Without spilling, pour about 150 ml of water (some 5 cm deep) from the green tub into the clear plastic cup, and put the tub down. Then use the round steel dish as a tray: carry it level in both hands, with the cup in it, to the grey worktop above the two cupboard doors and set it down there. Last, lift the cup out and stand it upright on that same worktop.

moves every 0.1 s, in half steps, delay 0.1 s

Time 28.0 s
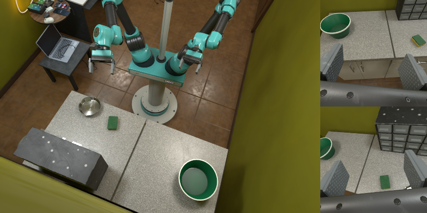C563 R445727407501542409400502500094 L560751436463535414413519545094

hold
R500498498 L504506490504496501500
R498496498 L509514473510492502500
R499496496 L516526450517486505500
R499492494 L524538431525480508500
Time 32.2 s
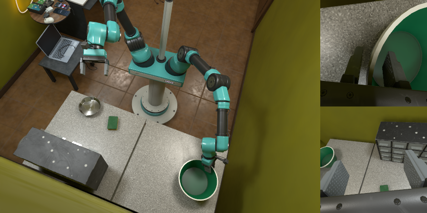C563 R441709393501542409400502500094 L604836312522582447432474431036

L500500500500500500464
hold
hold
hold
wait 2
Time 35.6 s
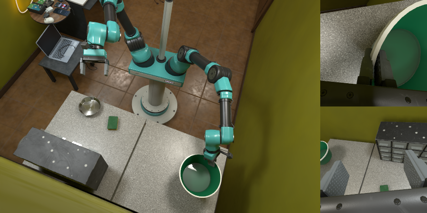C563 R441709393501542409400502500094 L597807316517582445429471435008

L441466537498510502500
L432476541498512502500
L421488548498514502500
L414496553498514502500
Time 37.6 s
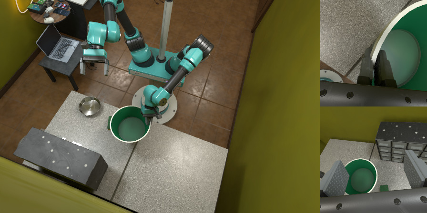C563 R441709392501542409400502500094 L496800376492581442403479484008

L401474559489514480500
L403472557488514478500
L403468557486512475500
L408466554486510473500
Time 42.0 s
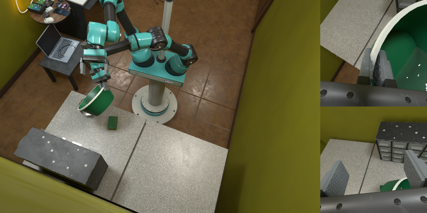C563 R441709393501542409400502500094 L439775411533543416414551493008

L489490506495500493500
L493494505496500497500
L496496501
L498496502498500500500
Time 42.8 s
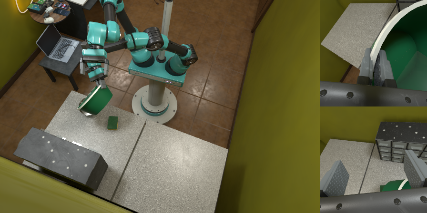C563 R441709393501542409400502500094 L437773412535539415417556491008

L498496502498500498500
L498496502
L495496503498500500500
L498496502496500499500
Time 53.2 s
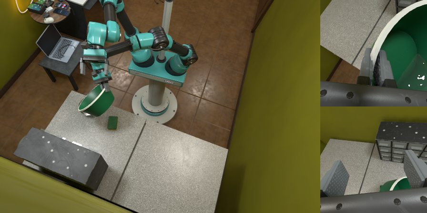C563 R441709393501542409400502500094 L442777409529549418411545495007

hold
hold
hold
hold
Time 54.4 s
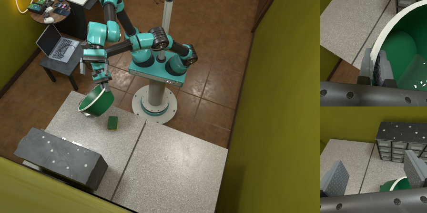C563 R441709393501542409400502500094 L442777409529549418411545495007

hold
hold
hold
hold
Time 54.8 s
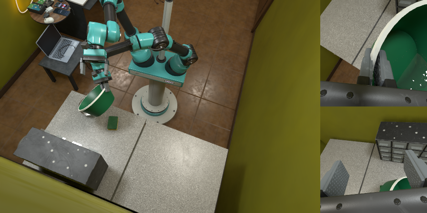C563 R441709393501542409400502500094 L442777409529549418411545495007

hold
hold
hold
hold
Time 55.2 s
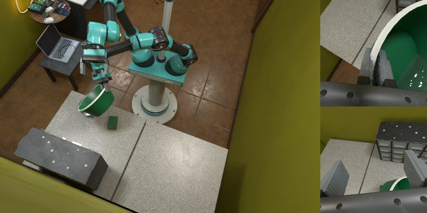C563 R441709393501542409400502500094 L442777409529549418411545495007

hold
hold
hold
hold
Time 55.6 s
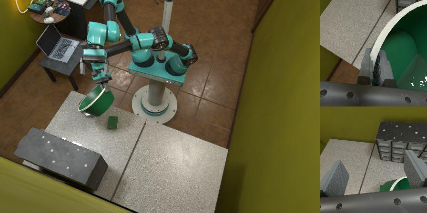C563 R441709393501542409400502500094 L442777409529549418411545495007

hold
hold
hold
hold
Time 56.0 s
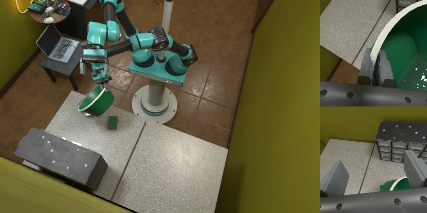C563 R441709393501542409400502500094 L442777409529549418411545495007

L500500500500502502500
L502502498499502504500
L513508494501500508500
L525514486506498513500
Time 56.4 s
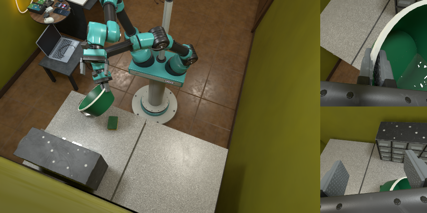C563 R441709393501542409400502500094 L443778409527550418409542496007

L543524475511496520500
L559532465513494529500
L574540456518492537500
L587548450523490544500
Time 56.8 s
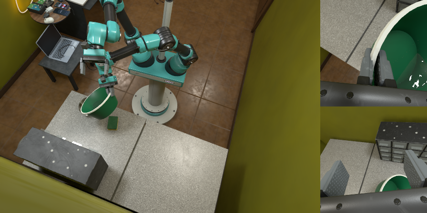C563 R441709393501542409400502500094 L455785402518564425403523495007

L599554443524488551500
L601554442524488553500
L601546442520486548500
L597538443516486539500
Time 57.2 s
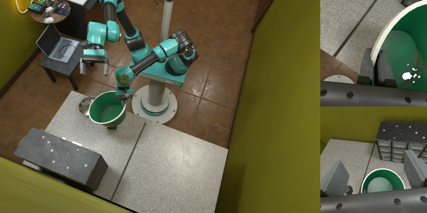C563 R441709393501542409400502500094 L477796389497579438402487487007

L597528443512488528500
L597518441507488519500
L597508443502486512500
L595502443501486508500
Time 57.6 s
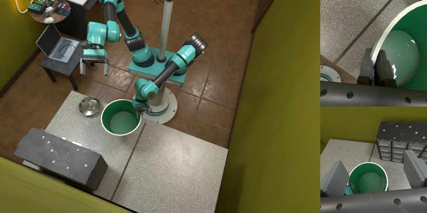C563 R441709393501542409400502500094 L498801376490581443407472477007

L597500441501486504500
L597500441500488502500
L597498441498488502500
L597496441500488500500
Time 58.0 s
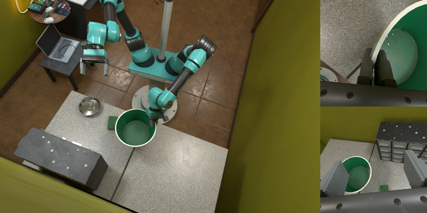C563 R441709393501542409400502500094 L517801365494581442410471469007

L597498441500486500500
L595498441498486502500
L593498442498488502500
L597498441500488502500
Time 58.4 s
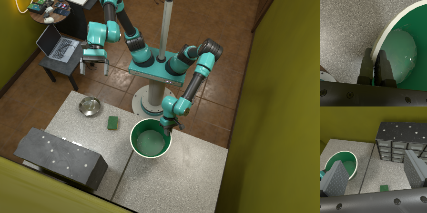C563 R441709393501542409400502500094 L542801350501581442414471459007

L595500441500488502500
L593500441500488502500
L595498439498486500500
L595496441498486500500
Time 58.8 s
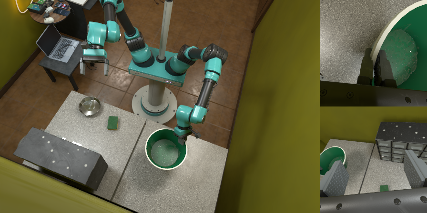C563 R441709393501542409400502500094 L560801339505582443418471451007

L593498441498488502500
L591498440498488502500
L589498442500488502500
L588500444500486502500
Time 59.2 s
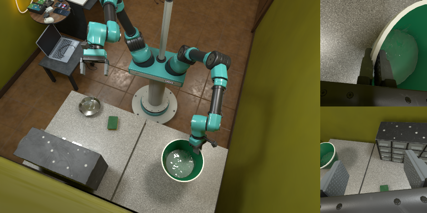C563 R441709393501542409400502500094 L584801324512582444423472442007

L579508450498488502500
L571522453498488500500
L555538465498488500500
L539554474498490500500
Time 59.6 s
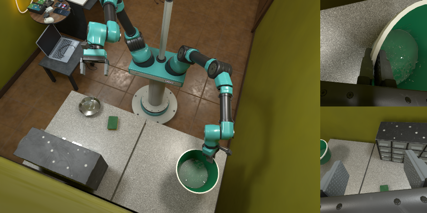C563 R441709393501542409400502500094 L599804315517582445429472436007

R500500500 L527564484498492500500
L513572492500494500500
L507574497500496500500
L500574500500498498500
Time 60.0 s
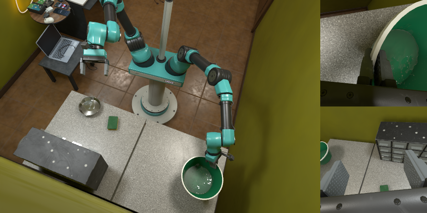C563 R441709392501542409400502500094 L604821312521582446432472432007

L498566500
L498556500500500500500
L500542502502500500500
L500528502
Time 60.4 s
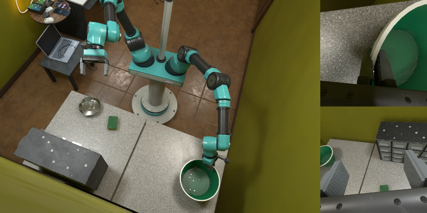C563 R441709392501542409400502500094 L604834312523582447432474431007

L500512500
hold
hold
L502502500
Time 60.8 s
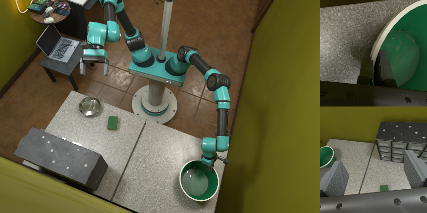C563 R441709393501542409400502500094 L604836312521582447432473431007

hold
hold
L500500500
hold
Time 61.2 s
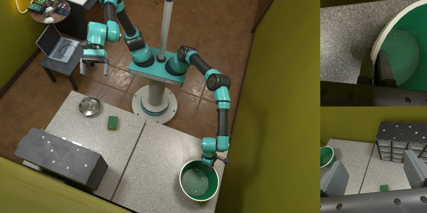C563 R441709393501542409400502500094 L604836312521582447432473431007

hold
hold
hold
hold
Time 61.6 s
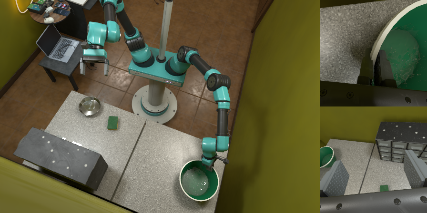C563 R441709393501542409400502500094 L604836312521582447432473431007

hold
hold
hold
hold
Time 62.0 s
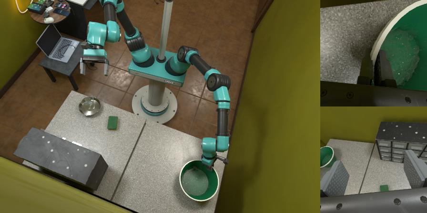C563 R441709393501542409400502500094 L604836312521582447432473431007

hold
hold
hold
hold
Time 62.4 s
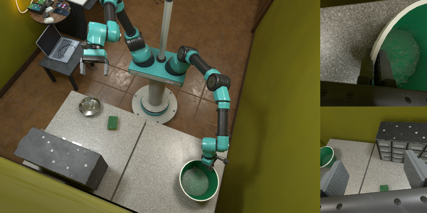C563 R441709393501542409400502500094 L604836312521582447432473431007

hold
hold
hold
hold
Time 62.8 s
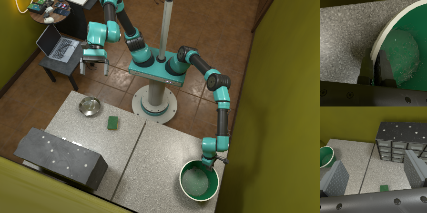C563 R441709393501542409400502500094 L604836312521582447432473431007

hold
hold
hold
hold
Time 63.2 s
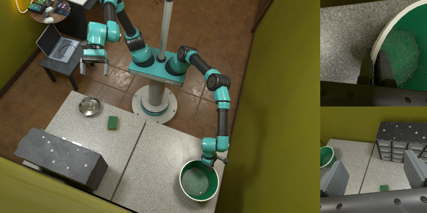C563 R441709393501542409400502500094 L604836312521582447432473431007

hold
hold
hold
hold
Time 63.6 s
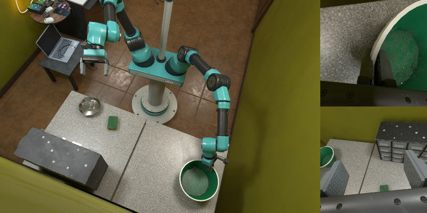C563 R441709393501542409400502500094 L604836312521582447432473431007

hold
hold
hold
hold
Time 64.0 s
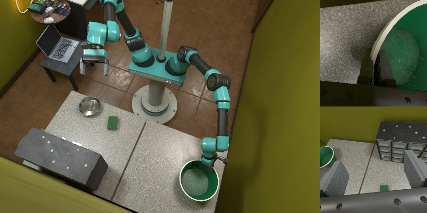C563 R441709393501542409400502500094 L604836312521582447432473431007

hold
hold
hold
hold
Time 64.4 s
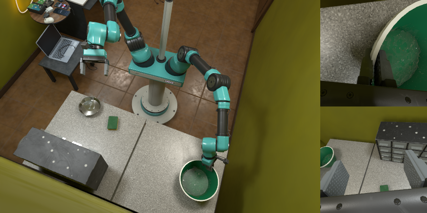C563 R441709393501542409400502500094 L604836312521582447432473431007

hold
hold
hold
hold
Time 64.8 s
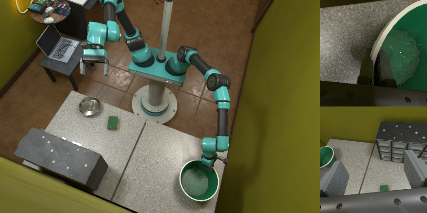C563 R441709393501542409400502500094 L604836312521582447432473431007

hold
hold
hold
hold
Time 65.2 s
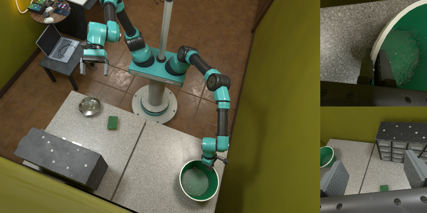C563 R441709393501542409400502500094 L604836312521582447432473431007

hold
hold
hold
hold
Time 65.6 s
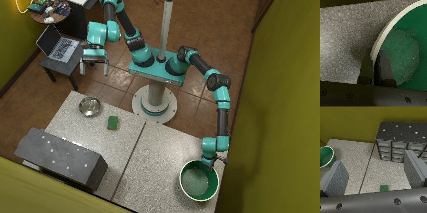C563 R441709393501542409400502500094 L604836312521582447432473431007

hold
hold
hold
hold
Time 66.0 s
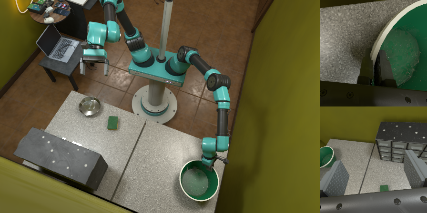C563 R441709393501542409400502500094 L604836312521582447432473431007

hold
hold
hold
hold
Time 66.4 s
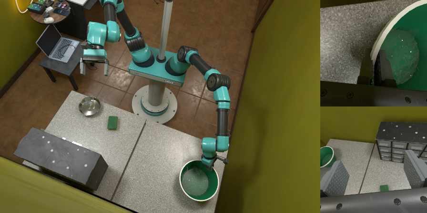C563 R441709393501542409400502500094 L604836312521582447432473431007

hold
hold
hold
L500502500500500498530
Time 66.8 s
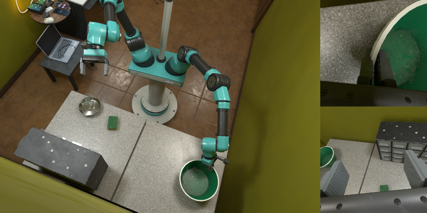C563 R441709393501542409400502500094 L604836312521582447432473431007

hold
hold
hold
hold
